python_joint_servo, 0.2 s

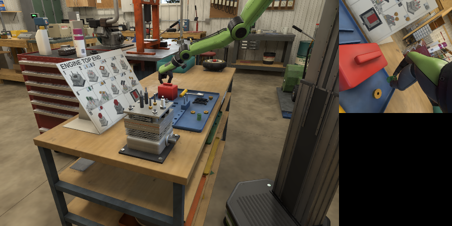R joints 19 24 48 -31 7, 547 -462 880, -2 -31 -95, 97 -22 5, 7, tips 15 30 124, 16 60 125, 7 45 64, -10 42 56. Torso joints 923. Base. Camera 724 738 1240, -15 -90 -42, -99 17 -1
arm.servo_j([0.337, 0.415, 0.842, -0.541, 0.119])
arm.gripper.move(0.007)
arm.move_thumb(0.015, 0.030, 0.124)
arm.move_index(0.016, 0.060, 0.125)
arm.move_middle(0.007, 0.045, 0.064)
arm.move_ring(-0.010, 0.042, 0.056)
torso.move(0.923)
base.move(0.000, 0.000, 0.000)

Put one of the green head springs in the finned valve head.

arm.servo_j([0.304, 0.428, 1.022, -0.694, 0.147])
arm.gripper.move(0.000)
arm.move_thumb(0.016, 0.038, 0.123)
arm.move_index(0.017, 0.053, 0.123)
